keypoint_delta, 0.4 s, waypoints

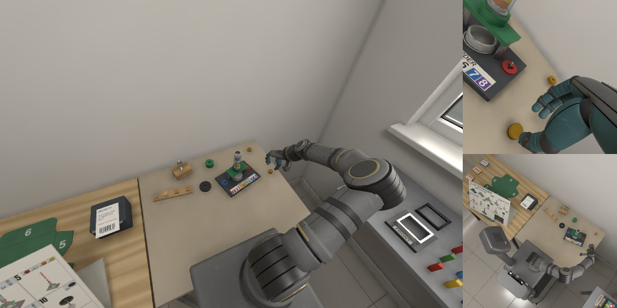R 190 693 558, -4 100 1, -62 -3 78, 30, tips 13 18 104, 18 60 105, 4 61 105. Base. Camera 749, 0 74 67, 100 0 0

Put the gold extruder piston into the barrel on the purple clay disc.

R499540501501500500501500500t500500500i500500499m500500500 B500500500
